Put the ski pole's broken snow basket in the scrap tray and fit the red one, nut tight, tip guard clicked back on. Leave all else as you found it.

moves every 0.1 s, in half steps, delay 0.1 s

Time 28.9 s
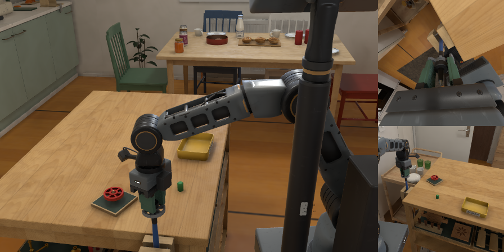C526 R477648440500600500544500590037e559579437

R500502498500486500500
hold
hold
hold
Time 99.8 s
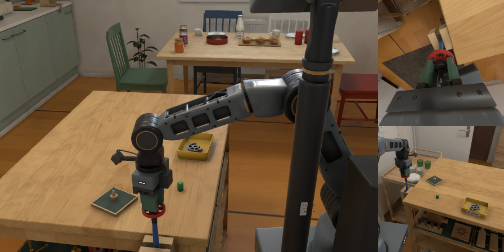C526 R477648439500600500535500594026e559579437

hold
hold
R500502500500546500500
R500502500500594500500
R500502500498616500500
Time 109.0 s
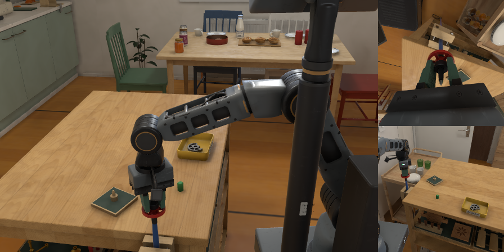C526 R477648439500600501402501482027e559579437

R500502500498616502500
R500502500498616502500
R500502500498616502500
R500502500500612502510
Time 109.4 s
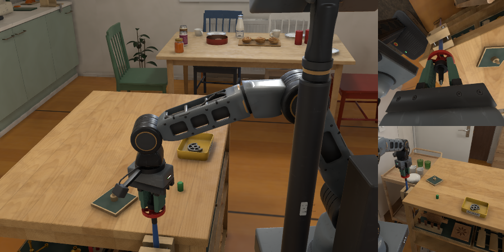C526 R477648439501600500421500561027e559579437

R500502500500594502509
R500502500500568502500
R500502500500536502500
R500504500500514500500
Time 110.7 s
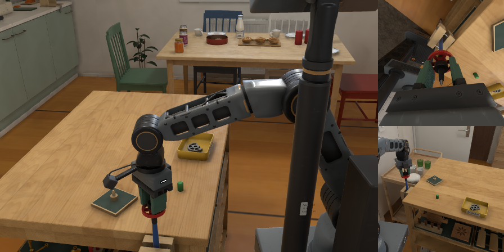C526 R477648439500600500418500557036e559579437

R500502500500390500500
R500502500500392498500
R500502500502392498500
R500504500502392500500
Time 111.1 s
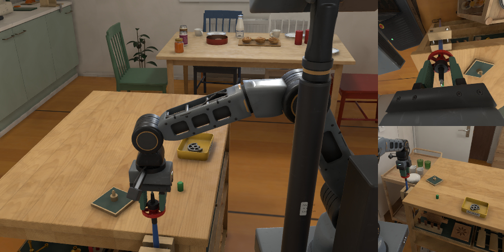C526 R477648439500600500400500491036e559579437

R500504500500392500500
R500502500500390500500
R500502498502390500500
R500502498502390500500
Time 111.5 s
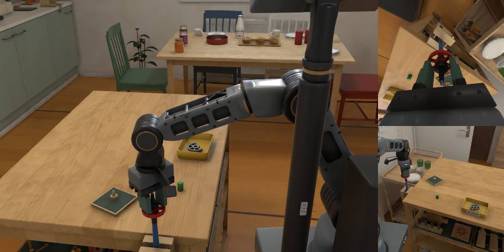C526 R477648439500600500436500423036e559579437

R500502500502392498500
R500502500502392498500
R500502500500392500500
R500502500500392500500
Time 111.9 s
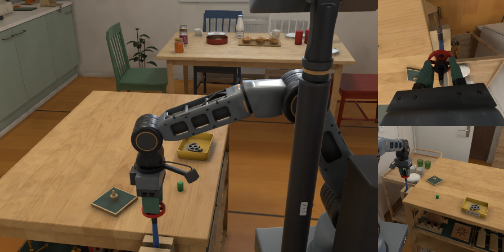C526 R477648439500600500508500400036e559579437

R500504500502390500500
R500504500502392500500
R500502500502392500500
R500502500500390500500
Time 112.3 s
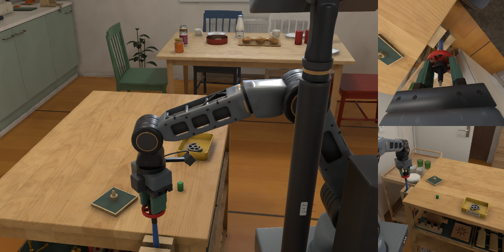C526 R477648439500600500576500435036e559579437

R500502500500394500464
R500502500502412500500
R500502500502434500500
R500502498500462500500
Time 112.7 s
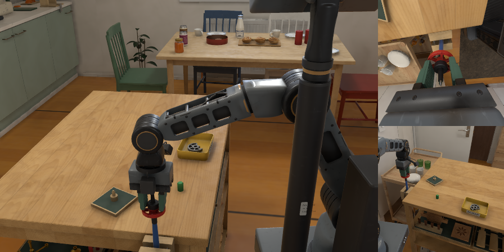C526 R477648439500600500600500502027e559579437

hold
hold
hold
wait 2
R500502498500546500500
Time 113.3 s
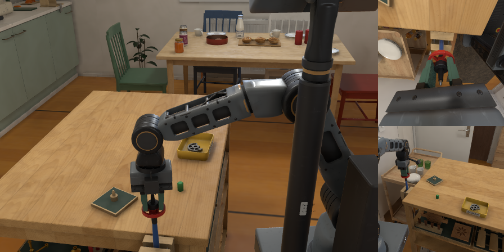C526 R477648439500600500600500509027e559579437

R500502498500590500500
R500504498498610500500
R500504498498612500500
R500502498498614500500
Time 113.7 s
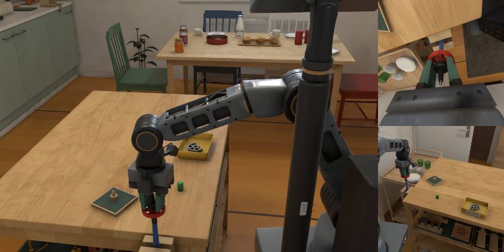C526 R477648439500600500587500451027e559579437

R500502498498612500500
R500502498498612500500
R500502500498612502500
R500502500498612502500
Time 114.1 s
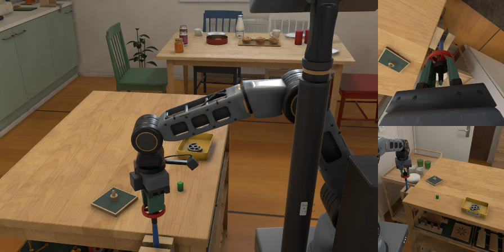C526 R477648439500600501525501403027e559579437

R500502500498612502500
R500502500498612502500
R500502500498612502500
R500502500498612502500
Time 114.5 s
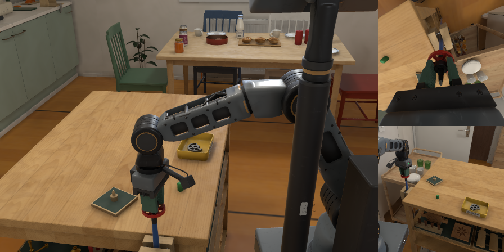C526 R477648439500600501447501415027e559579437

R500502500498612502500
R500502500498614502500
R500502500498610502500
R500502500498592502500
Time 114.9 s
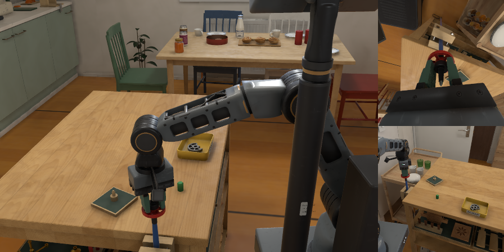C526 R477648439501600501401501489027e559579437

R500502500498570502500
R500502500498560502500
R500502500500558502500
R500502500500560502500
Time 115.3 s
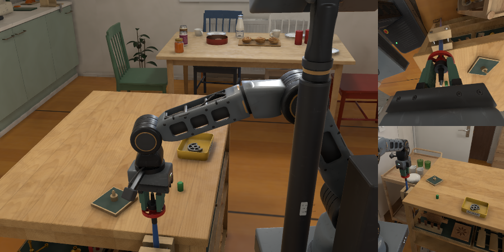C526 R477648439501600500405501530027e559579437

R500502500500560502500
R500502500500560502500
R500502500500556502500
R500502500500536500500
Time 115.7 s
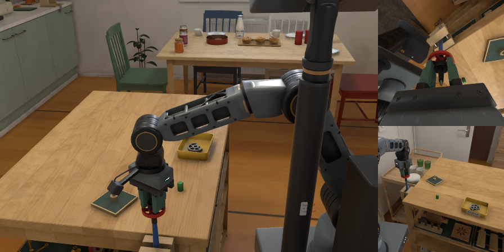C526 R477648439500600500425500566026e559579437

hold
hold
R500502500500504502518
hold
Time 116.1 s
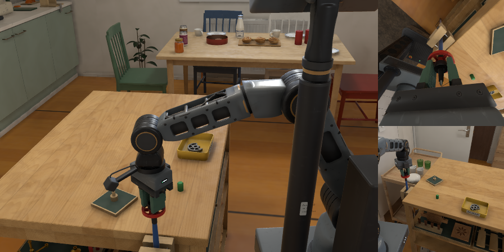C526 R477648439500600500432500573026e559579437

R500502500500502500500
hold
hold
hold
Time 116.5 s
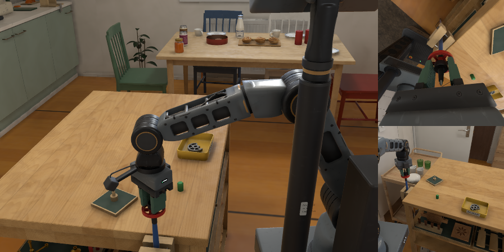C526 R477648439500600500432500574039e559579437

hold
hold
R500500500
R500486500
R500464500
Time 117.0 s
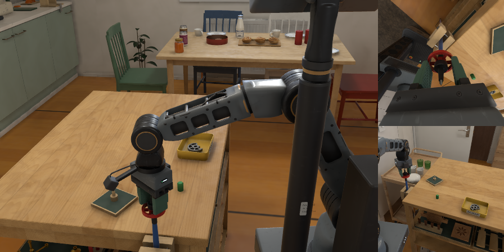C526 R477647439500600500433500574044e559579437

R502436498
R502418504500500500511
R509428526
R515452557
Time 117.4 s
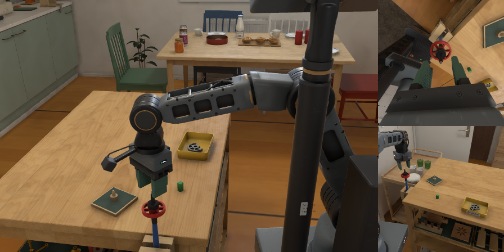C526 R478632441500600500433500574044e562577437

R522480581
R525498597
R527516601
R527526599
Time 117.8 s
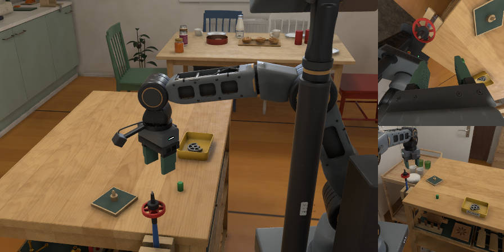C526 R482630460500600500433500574055e565576442

R526542591
R524558587
R520572577
R519580571502498500500
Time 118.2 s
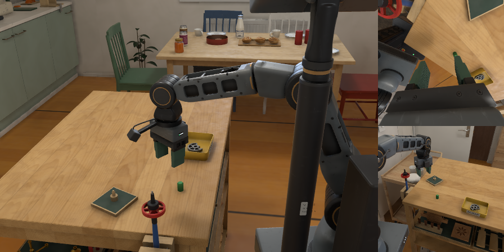C526 R488643480500600499432500574055e565577448

R517584565
R517584563
R515578559
R514566551
